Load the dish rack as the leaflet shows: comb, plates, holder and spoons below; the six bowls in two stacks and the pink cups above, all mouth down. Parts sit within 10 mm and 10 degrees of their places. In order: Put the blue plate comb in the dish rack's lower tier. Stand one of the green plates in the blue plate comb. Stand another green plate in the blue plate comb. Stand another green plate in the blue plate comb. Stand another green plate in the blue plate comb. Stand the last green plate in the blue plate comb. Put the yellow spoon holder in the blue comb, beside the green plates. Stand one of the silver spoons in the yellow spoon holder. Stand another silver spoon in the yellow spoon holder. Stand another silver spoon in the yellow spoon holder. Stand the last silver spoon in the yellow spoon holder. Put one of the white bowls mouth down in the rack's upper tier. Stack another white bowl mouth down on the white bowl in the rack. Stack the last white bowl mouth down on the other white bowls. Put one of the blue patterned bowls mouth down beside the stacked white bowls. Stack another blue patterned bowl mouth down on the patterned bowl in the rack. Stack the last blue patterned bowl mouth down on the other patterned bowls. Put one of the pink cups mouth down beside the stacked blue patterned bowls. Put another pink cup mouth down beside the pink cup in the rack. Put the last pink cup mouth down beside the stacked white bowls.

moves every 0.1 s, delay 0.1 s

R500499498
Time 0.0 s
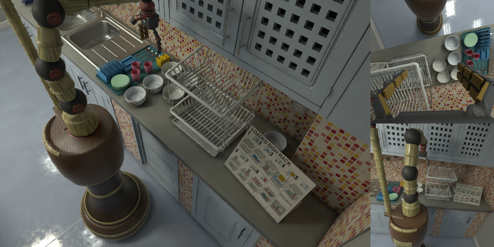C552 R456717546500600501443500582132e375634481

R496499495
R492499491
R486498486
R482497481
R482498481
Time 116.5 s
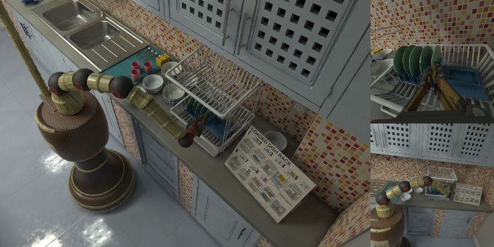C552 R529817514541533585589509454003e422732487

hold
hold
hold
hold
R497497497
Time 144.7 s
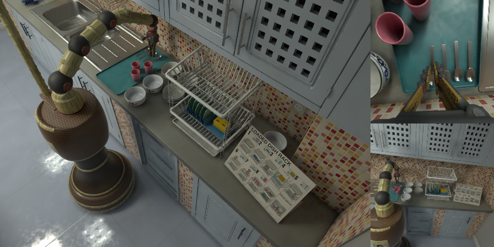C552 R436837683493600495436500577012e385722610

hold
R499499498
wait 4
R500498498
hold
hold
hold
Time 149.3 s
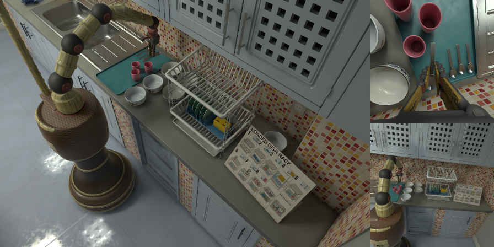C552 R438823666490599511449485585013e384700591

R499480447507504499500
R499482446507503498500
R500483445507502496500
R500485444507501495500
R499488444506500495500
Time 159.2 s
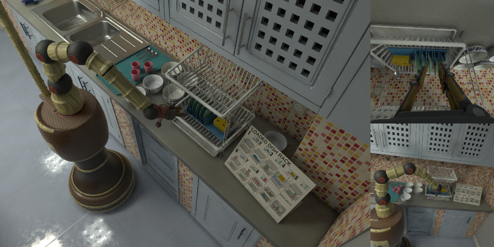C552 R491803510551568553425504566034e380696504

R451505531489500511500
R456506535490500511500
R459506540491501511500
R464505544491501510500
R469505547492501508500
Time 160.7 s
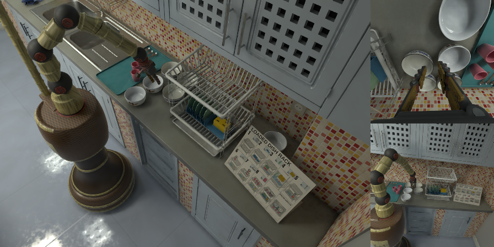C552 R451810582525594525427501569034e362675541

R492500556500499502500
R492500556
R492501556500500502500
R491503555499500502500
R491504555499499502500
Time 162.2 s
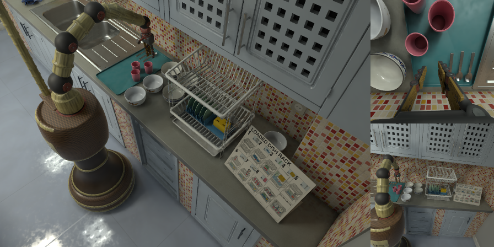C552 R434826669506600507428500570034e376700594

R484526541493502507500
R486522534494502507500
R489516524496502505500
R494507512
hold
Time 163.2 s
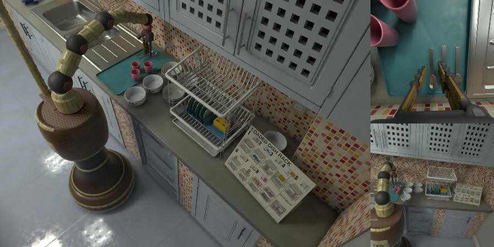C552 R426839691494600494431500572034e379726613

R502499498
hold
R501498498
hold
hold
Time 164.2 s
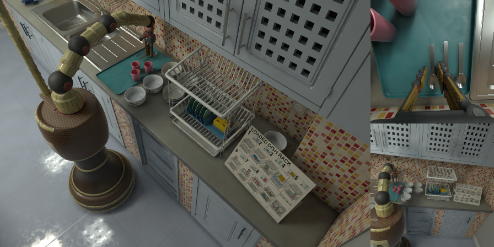C552 R429844692493600494431500572024e381731615

R500507498
R499503498
R499503498500500500479
hold
hold
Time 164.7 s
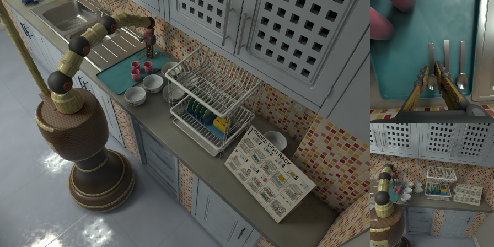C552 R429846693493600495431499572020e382733616

hold
hold
hold
hold
hold
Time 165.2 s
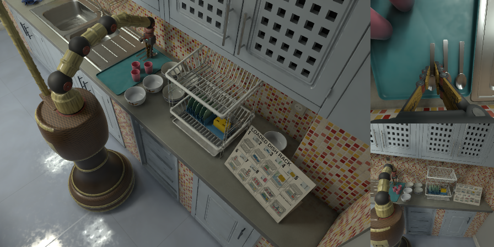C552 R429847693493600495431499572012e382734616

R501499497
R501492497
R500483497
R499473498
R499472498
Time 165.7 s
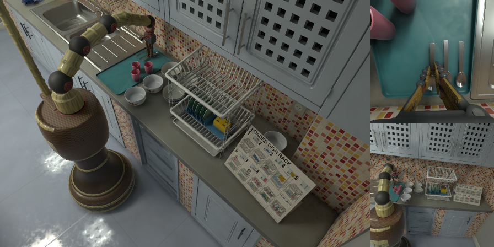C552 R429843693493600494431499572012e382732615

R499477498
R500485498
hold
hold
hold
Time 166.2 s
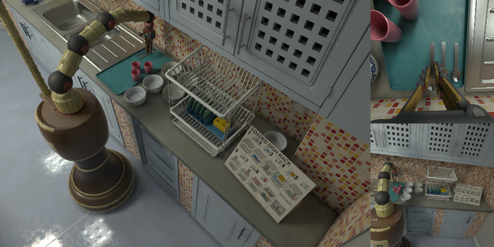C552 R429835692493600494431500572012e381727614

hold
hold
hold
R499497497
R498497497
hold
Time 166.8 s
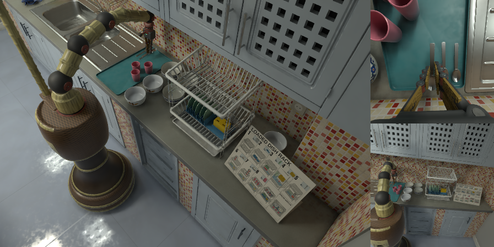C552 R429835692493600494431500572012e381726614

hold
hold
R501491488502500499500
R501483476505499498500
R502474463508499497500
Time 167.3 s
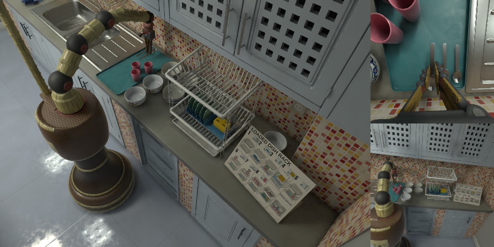C552 R429834690494600496431499572012e380724612

R503470453508500497500
R504471450508500497500
R505475450508499497500
R506479449507499497500
R507480448507499497500
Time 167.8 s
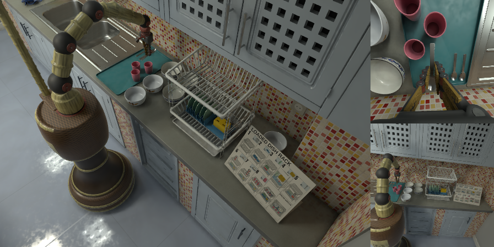C552 R430821668500599511430492571012e375697591

R507482447507498497500
R507484446508498497500
R508487445508498497500
R508489445507498497500
R508491445506498497500
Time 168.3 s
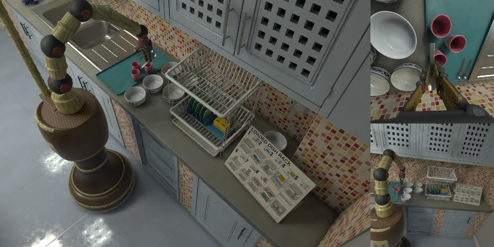C552 R435813640506596526427486567012e369682567

R509492445507497497500
R509492445507497496500
R509493445507497496500
R508494445506498496500
R507495445506498495500
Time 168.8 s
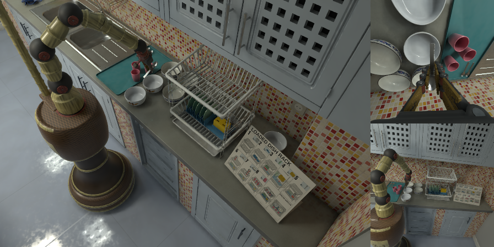C552 R440809608511591541423482561012e363677548

R508496445507498495500
R508496445507497495500
R508496446507497494500
R508496446506498494500
R508496446507499493500
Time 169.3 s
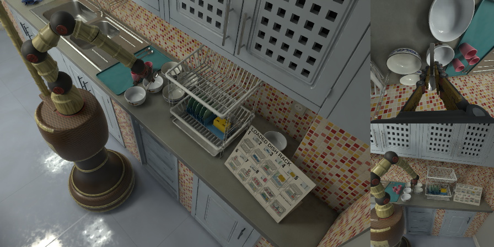C552 R445808579517583553419481555012e358679534

R509496446507499493500
R510496446507499492500
R512495446507499492500
R513495447507500491500
R516494448508501490500
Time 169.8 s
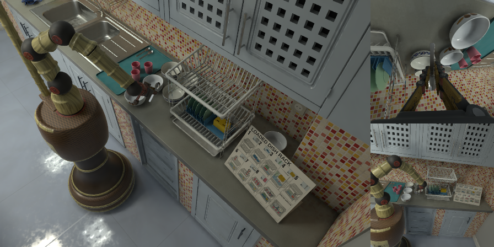C552 R451806550527571565415485551012e359683522

R519493450508501489500
R524493452508502489500
R531492457507503489500
R536492461507504489500
R542491468507505489500
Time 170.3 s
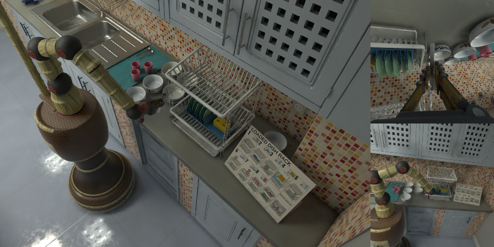C552 R465803524541555573415494552012e368692508

R546492473506506490500
R549492478505506492500
R551493482505506493500
R553493485504506494500
R554494488504506494500
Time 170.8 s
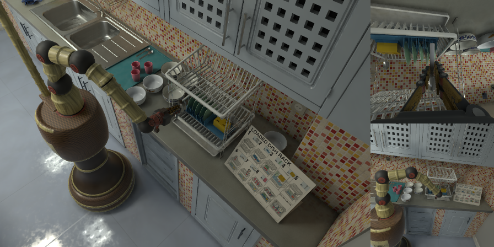C552 R491800511554540574419501559012e381704498

R554494490503506495500
R554495492503506496500
R554494493503505496500
R555495494503505496500
R555496494503506497500
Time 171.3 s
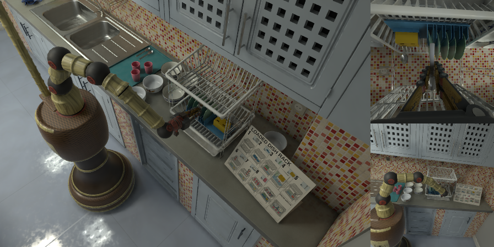C552 R520798505562531572424503565012e396717493

R553497496502506497500
R546499503502505497500
R539502511
R532505521
R527507525
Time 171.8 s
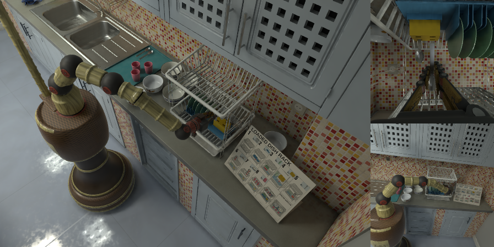C552 R545799506568526569428504570012e410732493

R520507525
R514505519
R507501511
R501499504
hold
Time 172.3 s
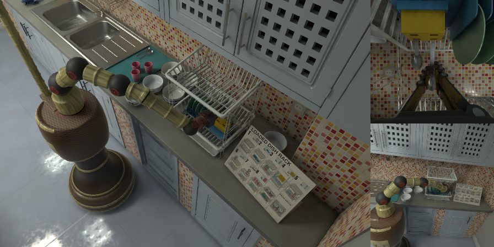C552 R554803515568526568429503570012e416739497

hold
hold
hold
R498498502
R498497503
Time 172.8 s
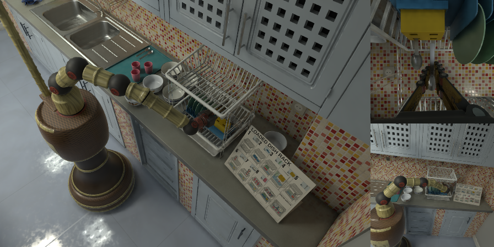C552 R554802515568526568429503570012e416739497

Re506495500
hold
Re505499499
hold
R498499500
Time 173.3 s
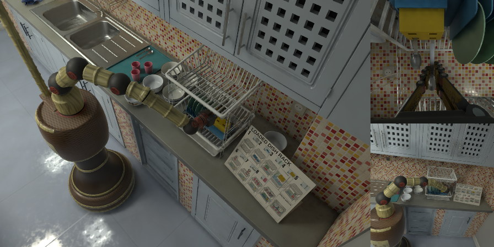C552 R554802515568526568429503570012e417737497

R497503500
R496506500
R496507499
R497506499
R497504499
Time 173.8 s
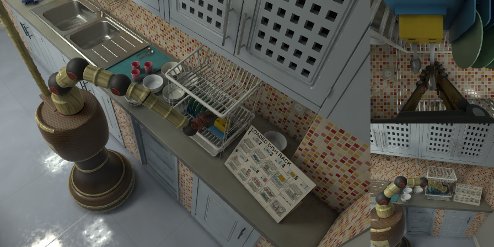C552 R553805515568526568429504570012e417738497

R497505498
hold
R497505499499501501500
hold
hold
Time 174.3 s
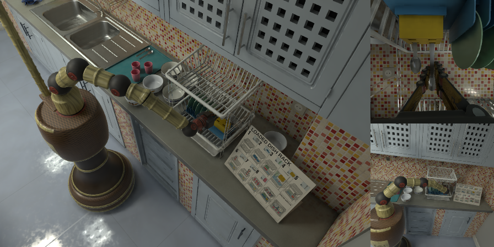C552 R553805515569525568429504570011e417740497

R498502499
R498501499
R496502498
R495504497
R496500498
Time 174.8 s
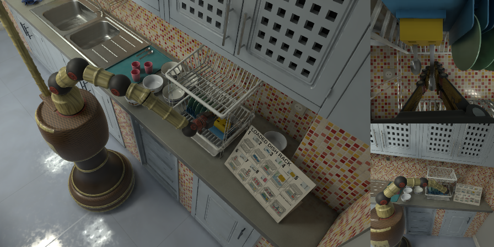C552 R553807514569526568429503571011e417739497

hold
hold
hold
R499505500
R499512500
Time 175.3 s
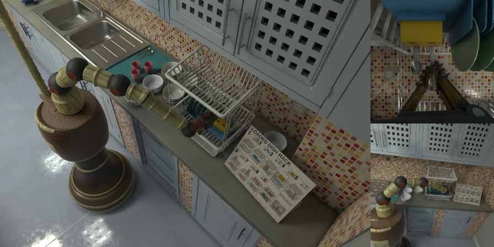C552 R552807514569526568429504571011e417739497

R498515500
R498512500500500500526
R497507500500500500500
hold
hold
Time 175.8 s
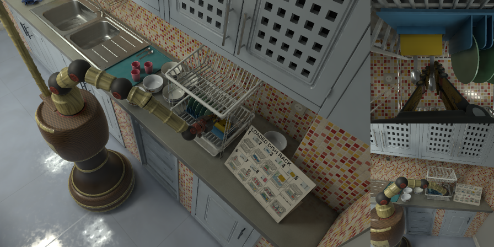C552 R552814514569526568429503570013e418744496

hold
hold
hold
hold
hold
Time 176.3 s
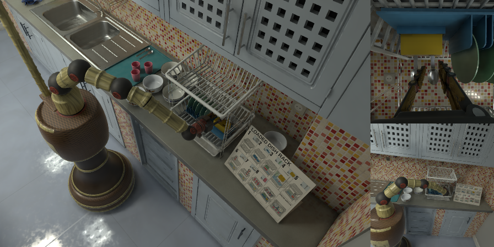C552 R552814514569526568429504570037e418744496

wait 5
R491493493
R483488485
R476479478
R471474475500500500497
R467472475499499501500
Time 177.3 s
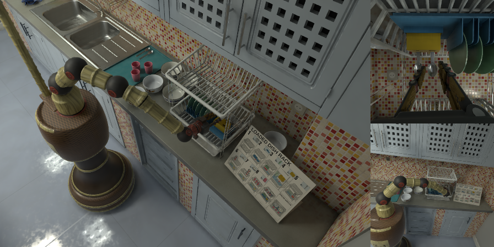C552 R545809507569526567429504571037e414738494

R462474479498498503500
R455481491495496506500
R448490504492494510500
R445495512490493512500
R444497515489493512500
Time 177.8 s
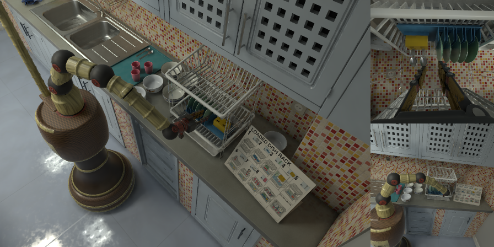C552 R523800502563539568426502567034e401719492

R443499516489494512500
R444500517489494512500
R445501520489494512500
R446502522489495511500
R448503525489496510500
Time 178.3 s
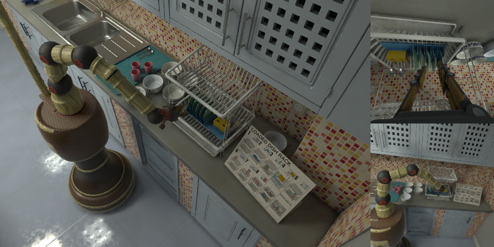C552 R494801510547563562420500560034e385699501

R449505529490496509500
R453506533490497508500
R456507537490498507500
R460507541491499506500
R464507544492500505500
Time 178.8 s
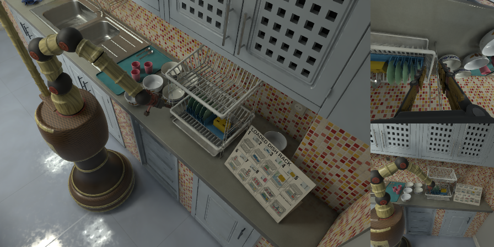C552 R470805527535579551418500557034e369686514

R469507546493501505500
R472506548494501504500
R476505550495501503500
R479504552496501503500
R481503552496502503500
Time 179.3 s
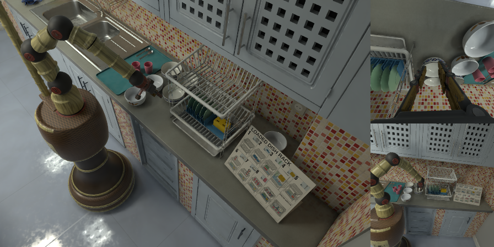C552 R455809553531586540420501560034e357680526

R483501553497501503500
R484500554497501503500
R486500554497501503500
R487500554497501502500
R487501554498501503500
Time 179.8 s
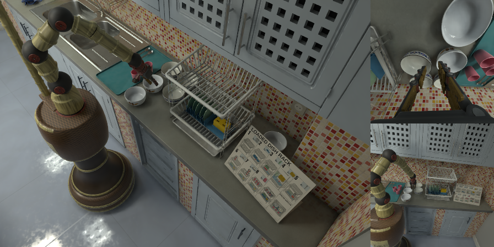C552 R447811581528590532422502562034e356675537

R488500554498501503500
R489500554498500503500
R489500554497500504500
R489501554497501504500
R489502554497501504500
